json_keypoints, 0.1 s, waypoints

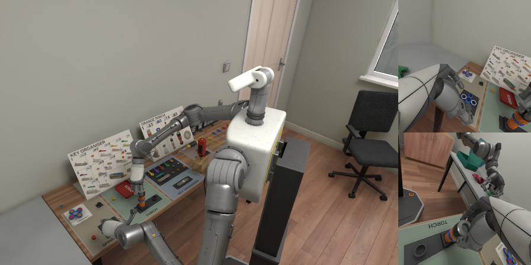R 562 60 127, 0 -3 -100, -41 91 -2, 36, tips 14 24 134, 26 76 135, 7 77 135, -11 43 69. L 527 283 151, 32 -69 -65, -91 -42 0, 24, tips 15 -23 122, 17 -79 124, 7 -47 80, -11 -43 71. Base. Camera -113 878 1152, 34 -77 -53, -90 -43 5
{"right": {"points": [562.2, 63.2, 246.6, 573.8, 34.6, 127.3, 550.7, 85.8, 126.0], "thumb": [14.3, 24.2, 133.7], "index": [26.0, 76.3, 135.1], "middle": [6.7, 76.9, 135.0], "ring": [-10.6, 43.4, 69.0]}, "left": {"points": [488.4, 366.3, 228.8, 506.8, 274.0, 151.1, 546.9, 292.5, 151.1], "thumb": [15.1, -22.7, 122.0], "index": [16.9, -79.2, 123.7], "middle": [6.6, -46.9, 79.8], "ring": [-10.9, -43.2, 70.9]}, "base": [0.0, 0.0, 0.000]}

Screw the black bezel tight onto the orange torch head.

{"right": {"points": [561.6, 61.4, 247.4, 554.2, 41.3, 127.6, 568.7, 79.9, 127.3], "thumb": [15.2, 41.1, 129.9], "index": [24.9, 67.1, 133.3], "middle": [6.7, 67.6, 132.6], "ring": [-10.6, 43.4, 66.1]}, "left": {"points": [489.6, 367.1, 229.3, 506.4, 275.1, 150.8, 547.4, 293.5, 150.8], "thumb": [15.0, -22.0, 122.0], "index": [16.8, -79.4, 123.7], "middle": [6.6, -47.8, 78.5], "ring": [-10.9, -43.6, 70.1]}, "base": [-0.1, -0.3, 0.000]}
